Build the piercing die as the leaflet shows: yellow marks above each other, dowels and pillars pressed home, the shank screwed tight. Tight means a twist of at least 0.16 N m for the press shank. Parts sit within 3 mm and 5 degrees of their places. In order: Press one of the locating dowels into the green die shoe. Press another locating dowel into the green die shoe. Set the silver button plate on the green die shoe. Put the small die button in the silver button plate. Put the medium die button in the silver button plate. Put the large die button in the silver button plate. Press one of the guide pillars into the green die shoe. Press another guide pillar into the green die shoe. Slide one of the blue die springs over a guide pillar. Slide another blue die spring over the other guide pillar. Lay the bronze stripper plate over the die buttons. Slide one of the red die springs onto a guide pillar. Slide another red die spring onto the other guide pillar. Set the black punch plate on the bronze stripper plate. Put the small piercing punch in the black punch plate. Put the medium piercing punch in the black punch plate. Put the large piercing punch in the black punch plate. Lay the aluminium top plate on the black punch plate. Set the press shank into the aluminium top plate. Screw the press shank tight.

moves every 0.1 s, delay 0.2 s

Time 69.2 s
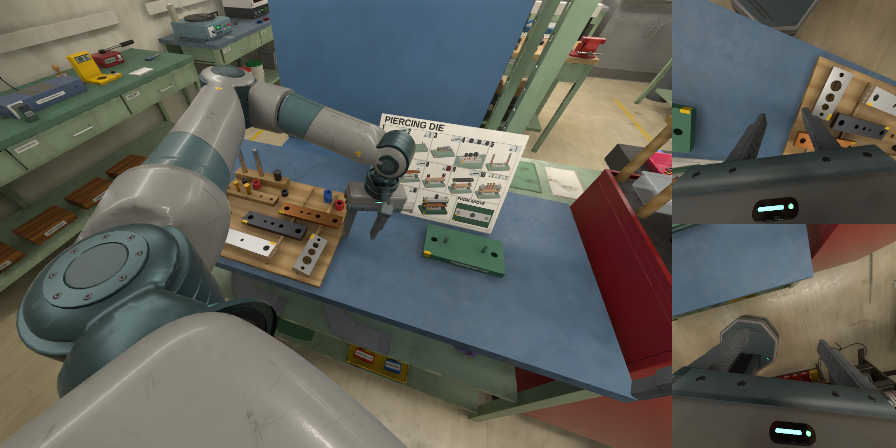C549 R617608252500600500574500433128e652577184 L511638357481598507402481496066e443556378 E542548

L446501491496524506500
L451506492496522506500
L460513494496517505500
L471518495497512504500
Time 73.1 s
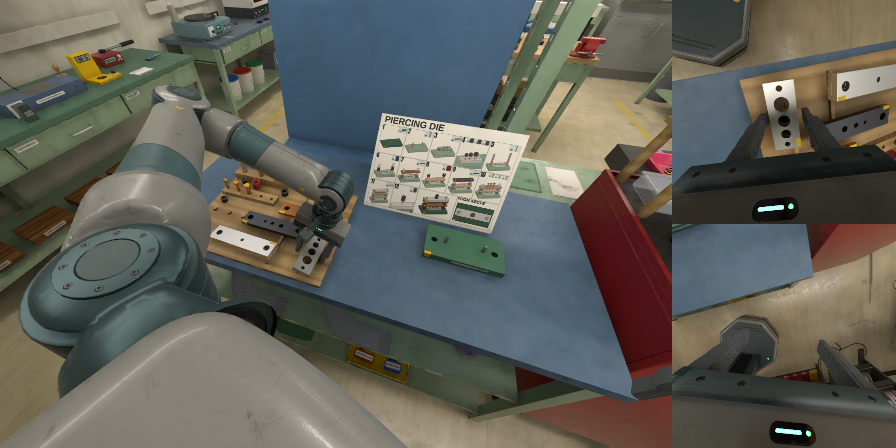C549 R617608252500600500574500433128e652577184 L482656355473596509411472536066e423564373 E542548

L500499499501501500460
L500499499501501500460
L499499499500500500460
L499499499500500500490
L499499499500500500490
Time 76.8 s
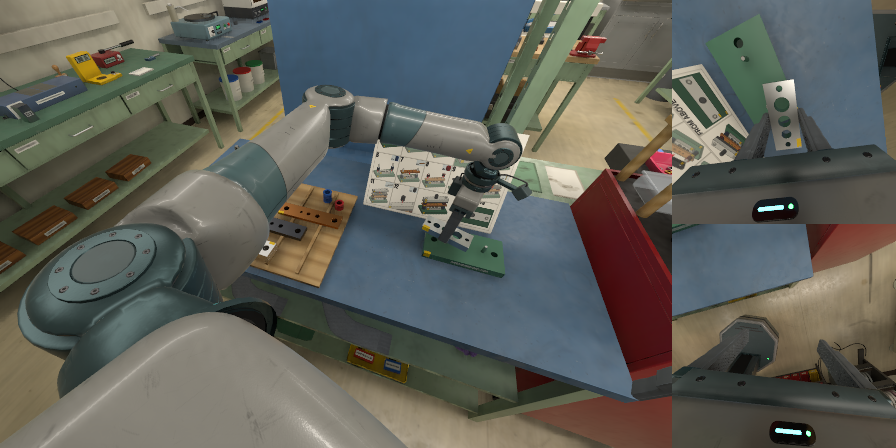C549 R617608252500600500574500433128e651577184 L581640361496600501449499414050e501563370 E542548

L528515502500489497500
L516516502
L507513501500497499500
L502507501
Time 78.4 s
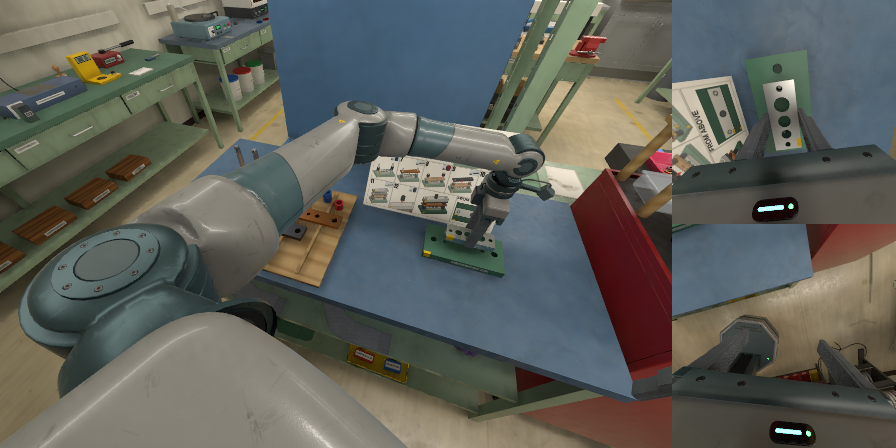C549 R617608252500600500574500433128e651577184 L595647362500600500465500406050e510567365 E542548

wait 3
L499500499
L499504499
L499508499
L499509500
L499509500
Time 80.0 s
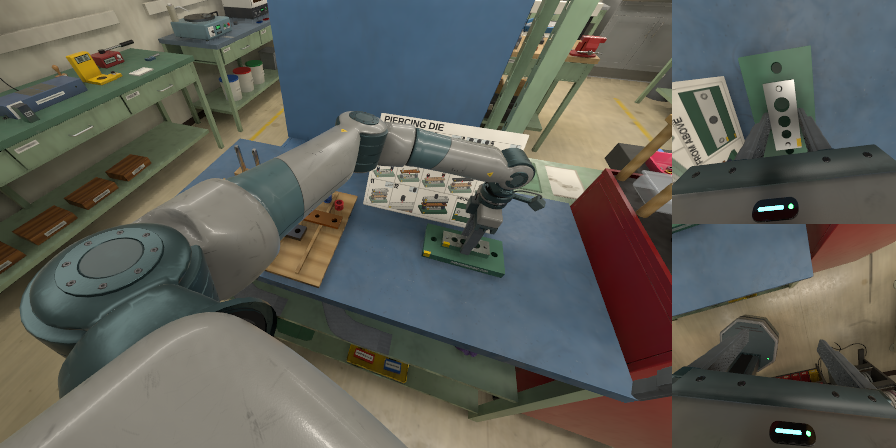C549 R617608252500600500574500433128e651577184 L595655362500600500465500406050e510572364 E542548

L499500500501499500514
L499500500500499500511
L499501499500500500500
L498501499
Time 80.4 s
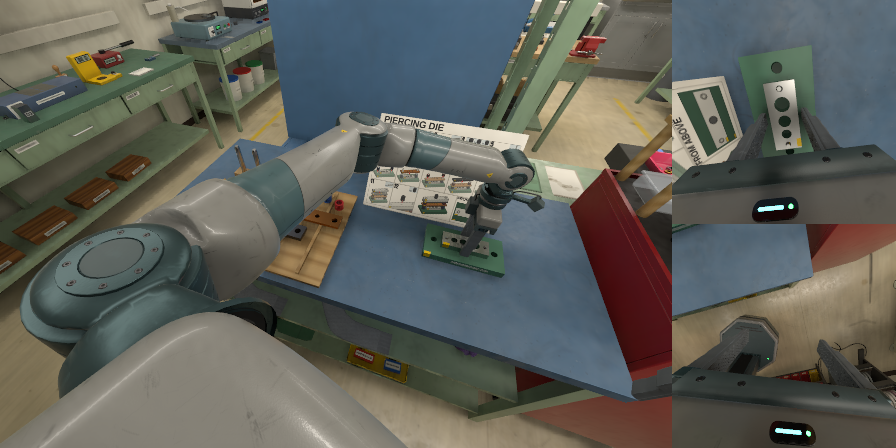C549 R617608252500600500574500433128e651577184 L595655362500600500466500406061e511572364 E542548

hold
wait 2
L499492500
L498483500500499500500
L492471499500497500500
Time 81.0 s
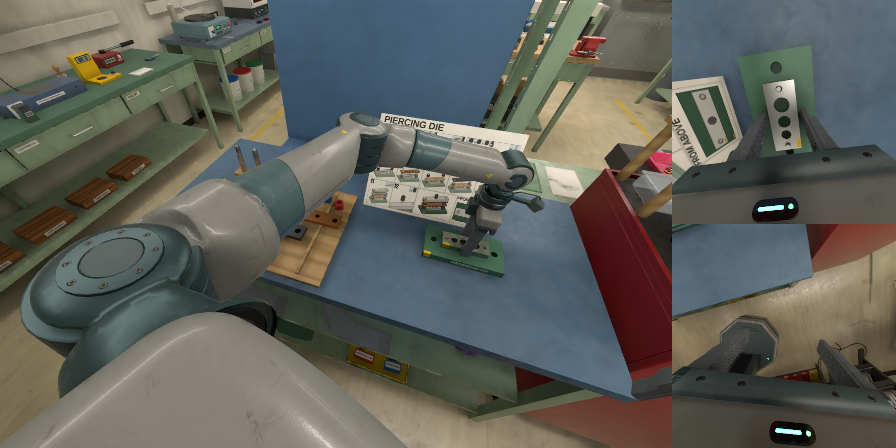C549 R617608252500600500574500433128e651577184 L595656362500600500466500406061e511572364 E542548

L482463498500495500500
L465463497500492500500
L449468496500489500500
L434477496500486500500
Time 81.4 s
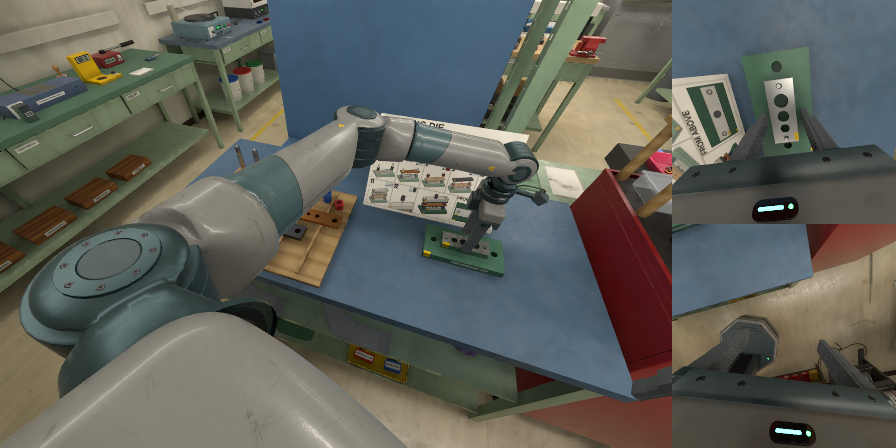C549 R617608252500600500574500433128e651577184 L592648362500600500469500405061e506567367 E542548

L426484497500484500500
L421489498499483500500
L419492499499482501500
L418493501499482501500
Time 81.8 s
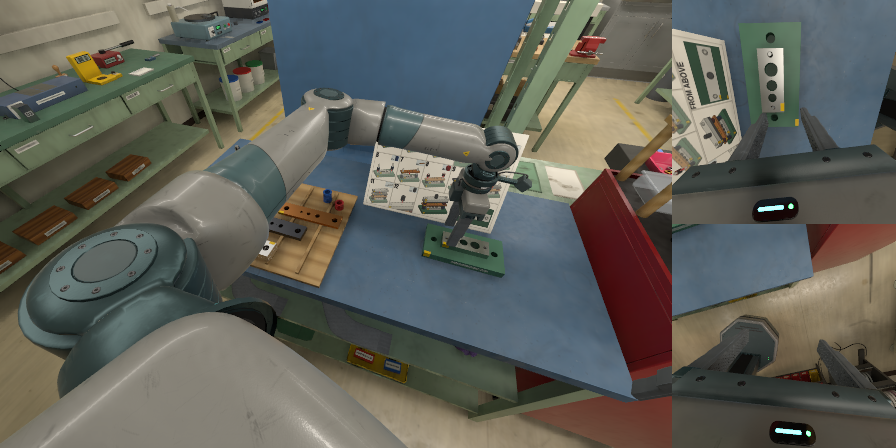C549 R617608252500600500574500433128e651577184 L574640361501600501483501402061e486564375 E542548

L418494503499482501500
L418494506499482501500e424494505
L418494509499483501500e421492501
L419493511499483501500
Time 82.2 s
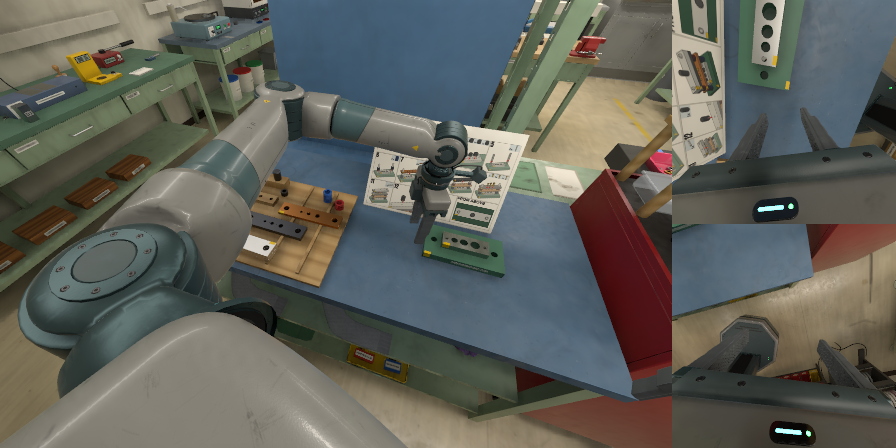C549 R617608252500600500574500433128e651577184 L549638361501600501501501400061e463563379 E542548

L419493513499483501500
L420493516499482501500
L421493519500482501500
L422493521500482501500
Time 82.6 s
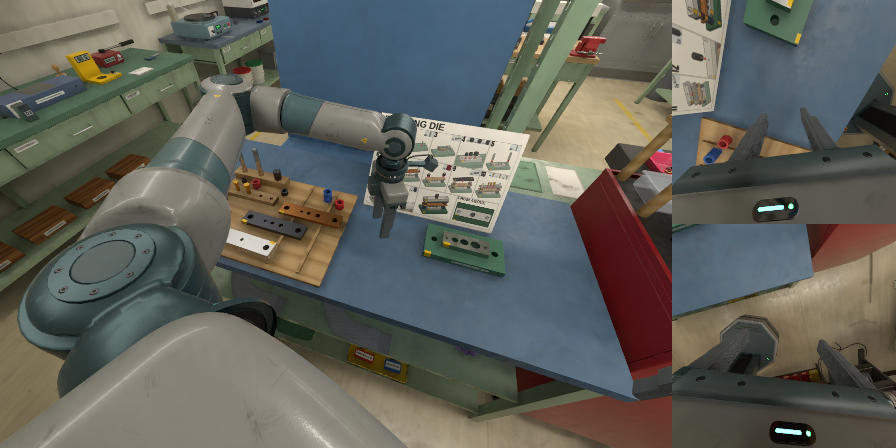C549 R617608252500600500574500433128e652576184 L525636365501600500520500402061e437560377 E542548

L423493524500483501500
L424493526500483501500e429491470
L425493529500483501500
L426493531500483501500
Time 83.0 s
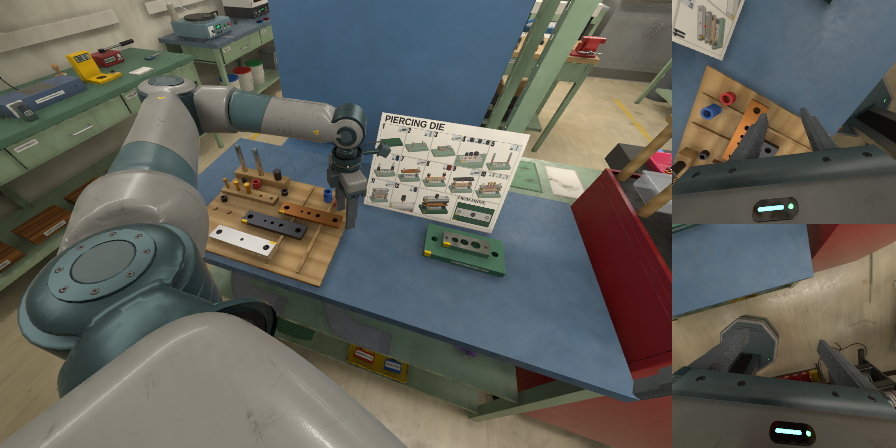C549 R617607252500600500574500433128e652576184 L501634372500600500538500407061e413558369 E542548

L428492534500483500500
L429492536500483500500
L430492539500482500500
L431493541500482501500
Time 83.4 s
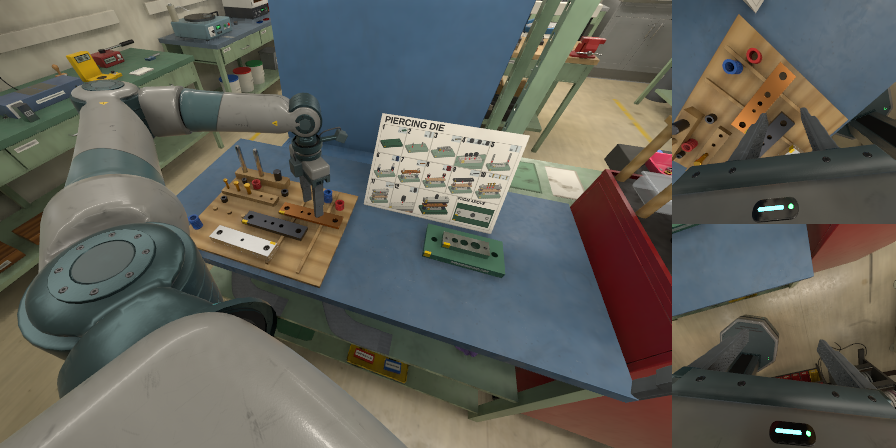C549 R617608252500600500574500433128e652577184 L479633383500600500554500416061e395557358 E542548

L433493543500482501500
L435493545501483501500
L436492547501483501500
L438492549501483501500
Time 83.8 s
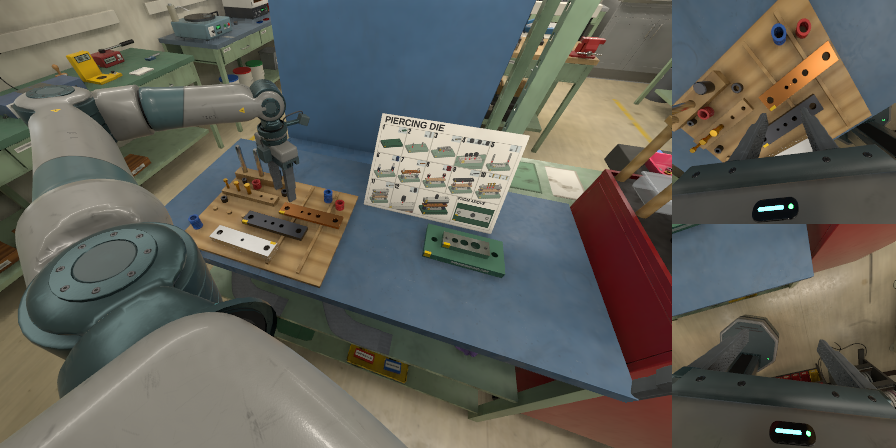C549 R617608252500600500574500433128e652577184 L458631396500600499569499428061e385555350 E542548

L439493551501483501500
L441495553501483501500
L443498555501483500500
L447504554501483500500
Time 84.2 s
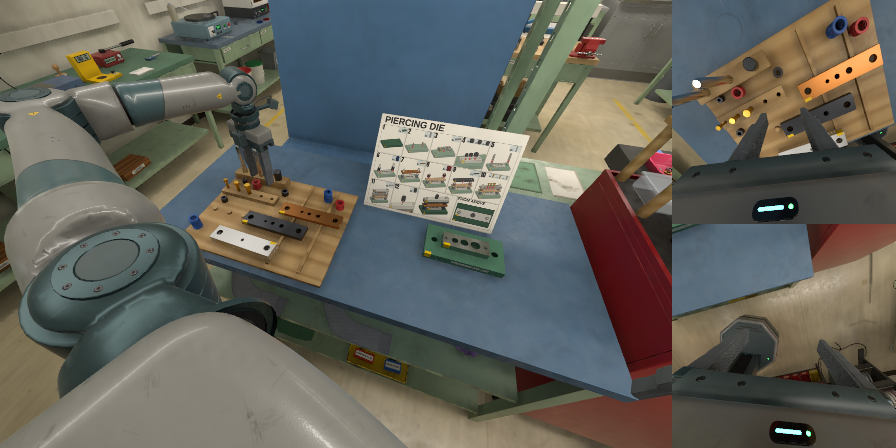C549 R617608252500600500574500433128e652577184 L439629412500600499581499441061e383555348 E542548

L450510552501484501500
L458518546501485501500
L465525540501488501500
Re500502501 L475532530502491501500e523506519
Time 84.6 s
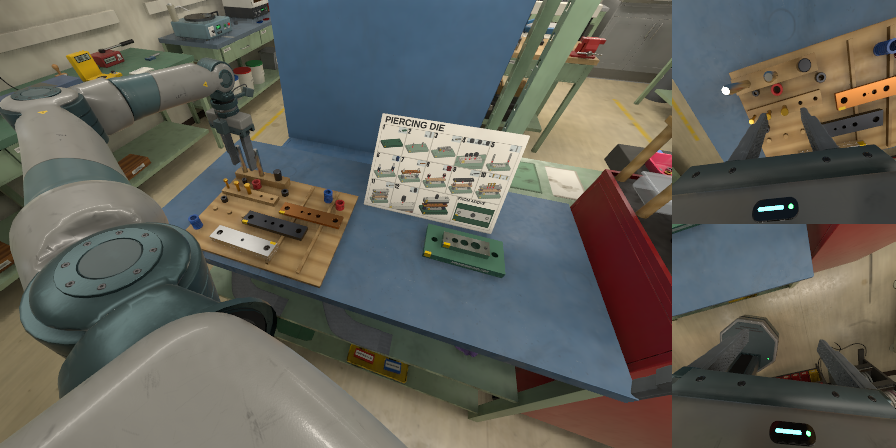C549 R617608252500600500574500433128e652577184 L423631428501600499590499457061e388556352 E542548

L483536521
L491531512
L496523506
L498513501
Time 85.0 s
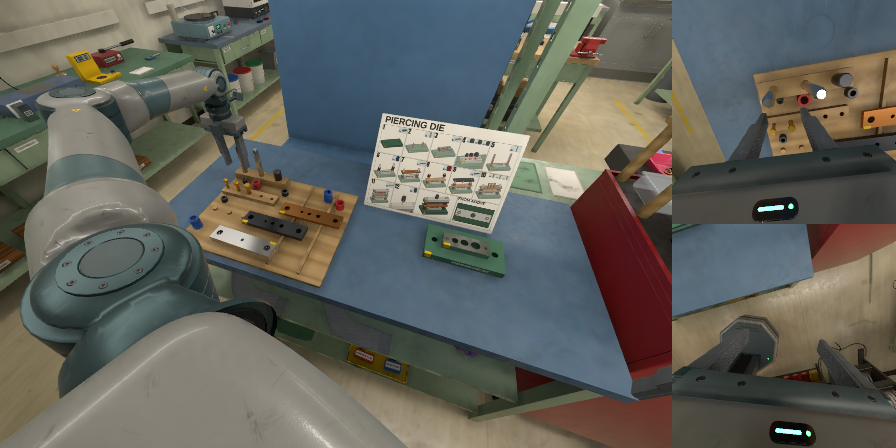C549 R617608252500600500574500433128e652577184 L415641438501600499594499466061e394558357 E542548

hold
hold
hold
hold
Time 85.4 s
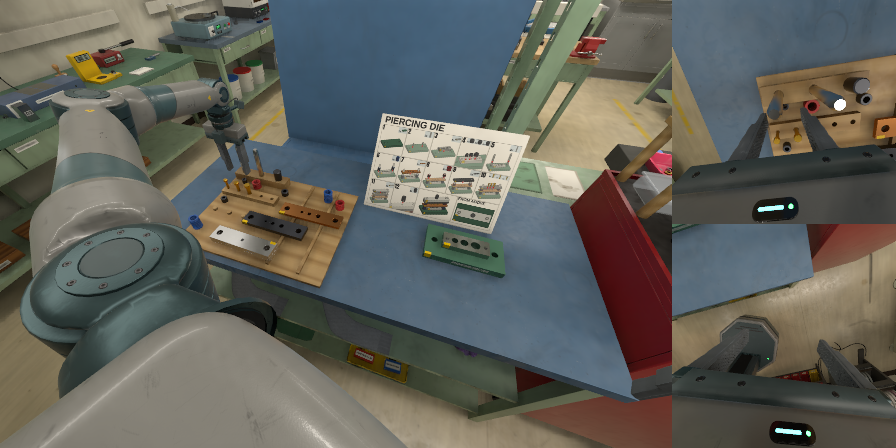C549 R617608252500600500574500433128e652577184 L414646439500600500594500466061e395559358 E542548

hold
hold
L502498498
hold
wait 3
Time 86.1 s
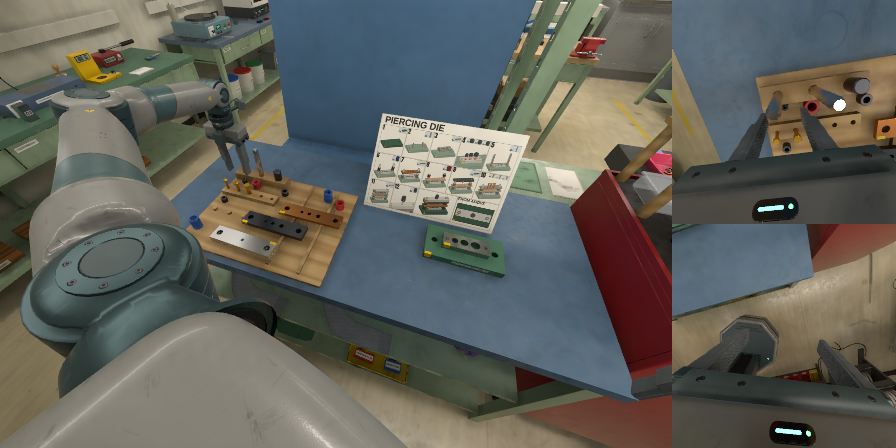C549 R617608252500600500574500433128e652577184 L414646439500600500594500466061e394559358 E542548

L501499499500500500470
hold
hold
hold
hold
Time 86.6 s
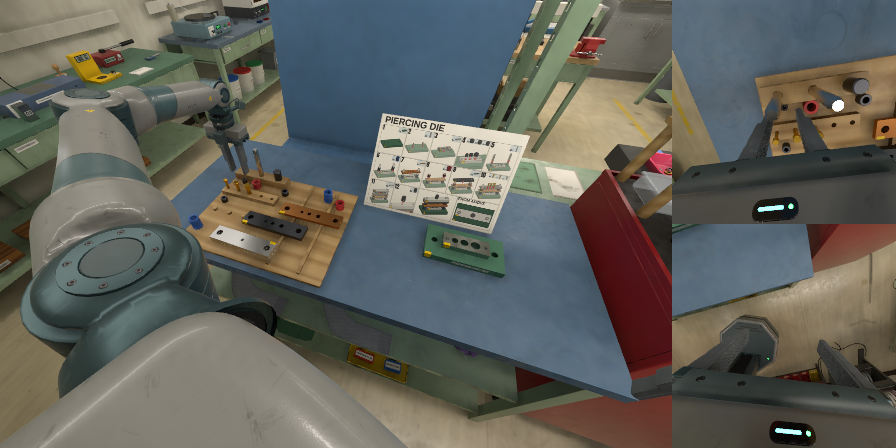C549 R617608252500600500574500433128e652577184 L415646439500600500594500466031e395559358 E542548

hold
L500502498
L500507498
L501512498
L500515498
L500516498
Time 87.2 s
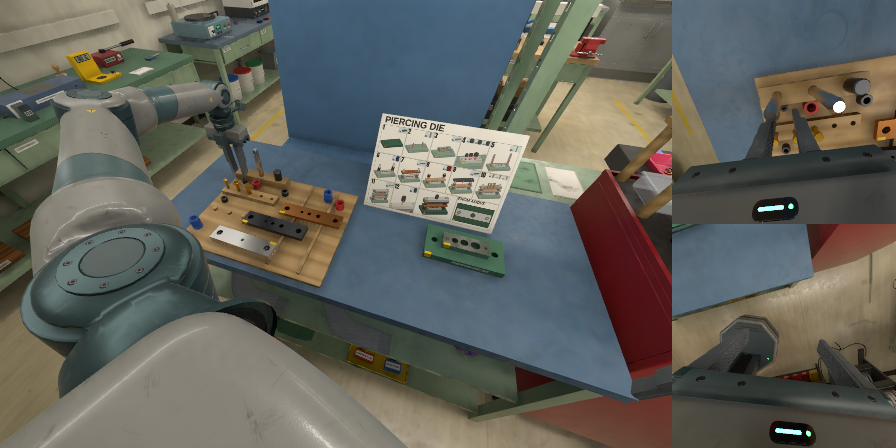C549 R617608252500600500574500433128e652577184 L415648439500600500594500466031e395559358 E542548

L500516499
L500516499
L500516499
L500514499
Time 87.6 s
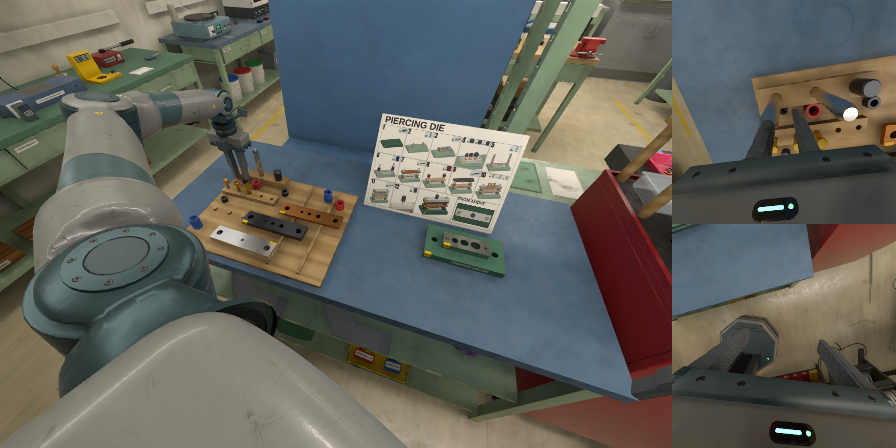C549 R617608252500600500574500433128e652577184 L415653439500600500594500466031e396561359 E542548

L500511498
hold
hold
hold
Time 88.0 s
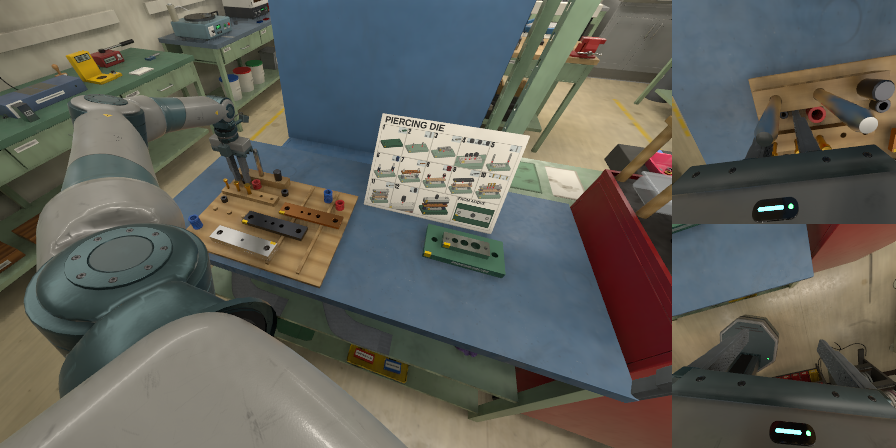C549 R617608252500600500574500433128e652577184 L415657439500600500594500466031e397562359 E542548

hold
L500499499500500500469
hold
hold
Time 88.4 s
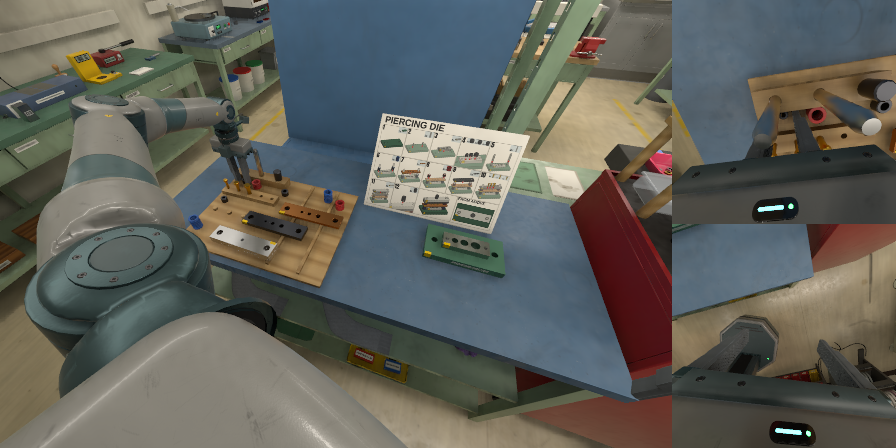C549 R617608252500600500574500433128e652577184 L415658439500600500594500466017e397562360 E542548

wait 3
L500492499
L501484498
L501470498
L503459497500501500500
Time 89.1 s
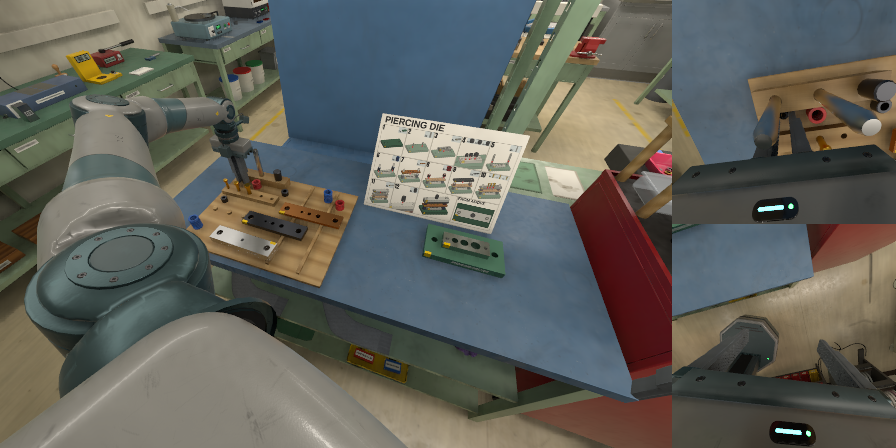C549 R617608252500600500574500433128e652577184 L415656439500600500594500466017e397562359 E542548

L508455491500504500500
L517457483500507500500
L530466471500511500500
L542476461499514500500
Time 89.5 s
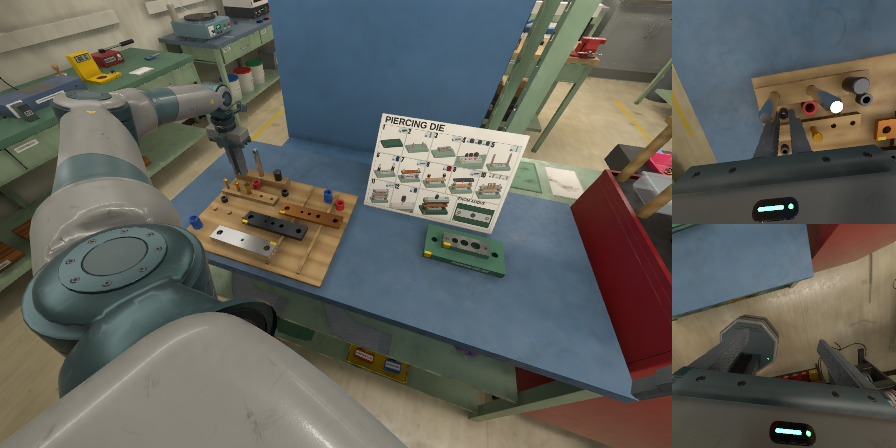C549 R617608252500600500574500433128e652577184 L417644437500600500593500463017e393558357 E542548

L552485455499516500500
L556492451499517500500
L559496451499518499500
L561498451499518499500
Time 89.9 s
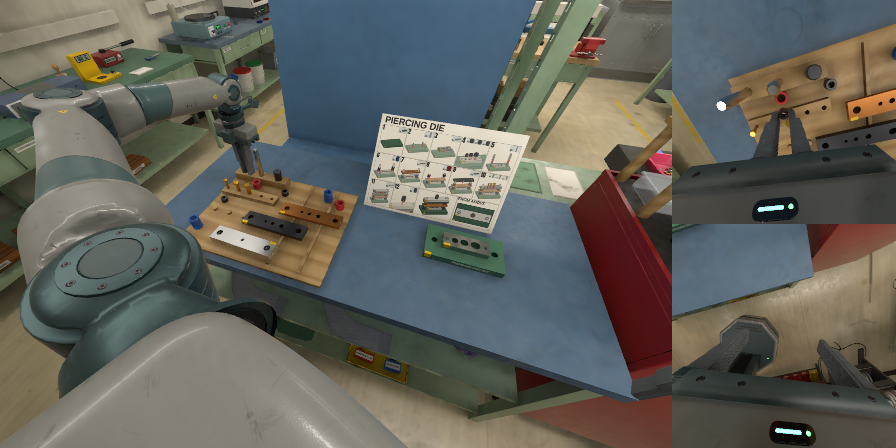C549 R617608252500600500574500433128e652577184 L431638425499600501586501449017e388557352 E542548

L563498452499518499500
L564499453499518499500
L566499455499518499500
L566499456499518500500e522502519
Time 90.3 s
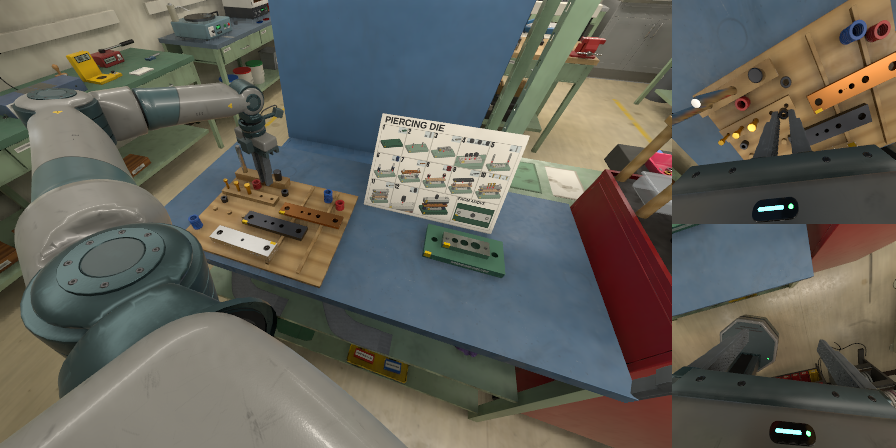C549 R617608252500600500574500433128e652577184 L450638411499600501575501433017e388557353 E542548

L567499458499518500500e527501523
L567498460499518500500
L568498462500518499500
L568498464500518499500
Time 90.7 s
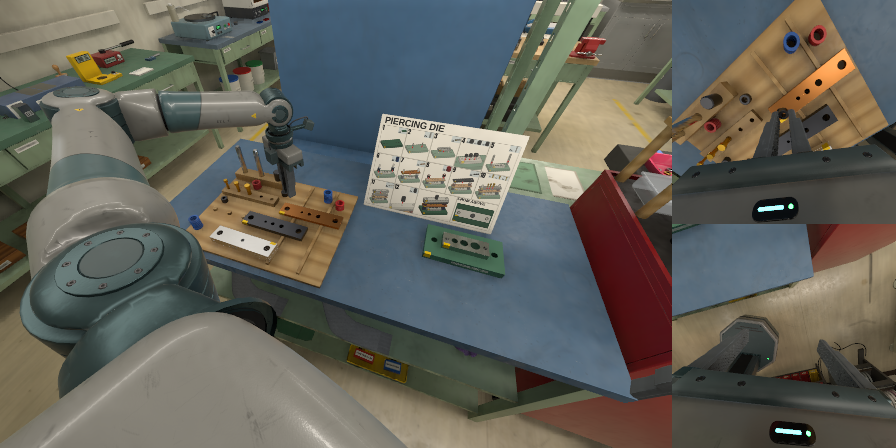C549 R617608252500600500574500433128e652577184 L470638398499600500560501420017e396558359 E542548

L569499465500518499500
L570499466500518500500
L571499468499518500500e559503529
L572498470499518500500
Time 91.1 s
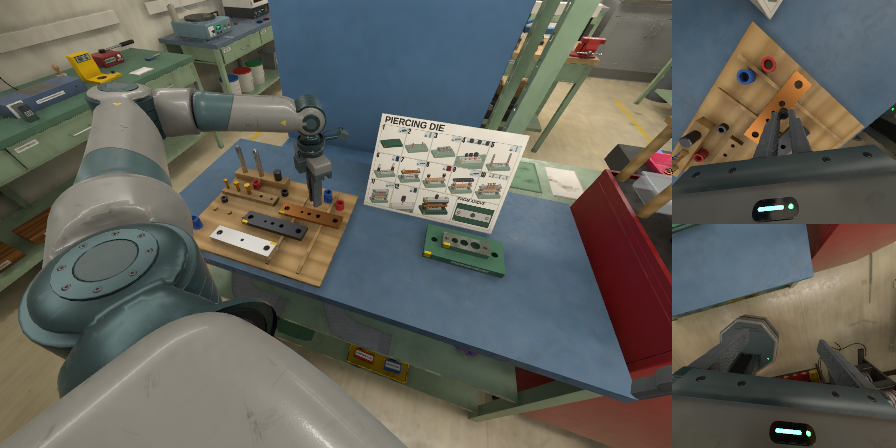C549 R617608252500600500574500433128e652577184 L491638387500600500544501410017e409559367 E542548

L573498472500518499500
L573498473500518499500
L573499475500518499500
L573499477500518500500e576502515
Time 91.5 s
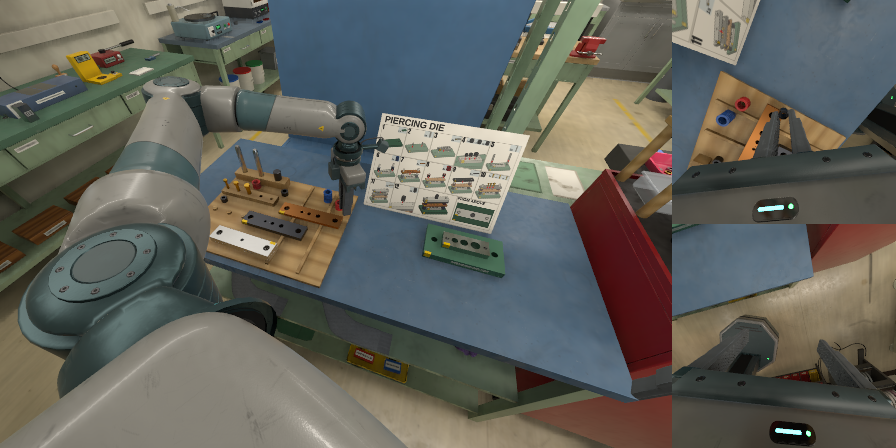C549 R617608252500600500574500433128e652577184 L513638379499600500526500403017e429560375 E542548

L574499479500518500500
L575498480500518499500
L575498482500518499500
L575498484501518499500
